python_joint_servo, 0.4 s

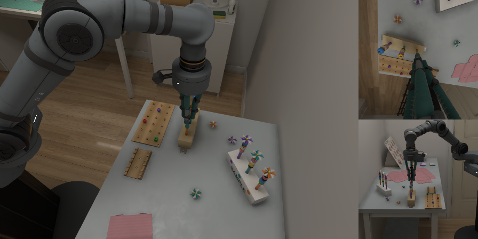R joints 23 -36 42 65 -25 87 -48, 643 37 147, -1 0 -100, 58 -81 -1, 19. Torso joints 692. Base. Camera 536 -385 647, 12 63 -77, 99 -17 1
arm.servo_j([0.405, -0.623, 0.736, 1.138, -0.436, 1.515, -0.844])
arm.gripper.move(0.019)
torso.move(0.692)
base.move(0.000, 0.000, 0.000)

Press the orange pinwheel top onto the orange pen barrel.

arm.servo_j([0.393, -0.609, 0.731, 1.122, -0.447, 1.542, -0.857])
arm.gripper.move(0.023)
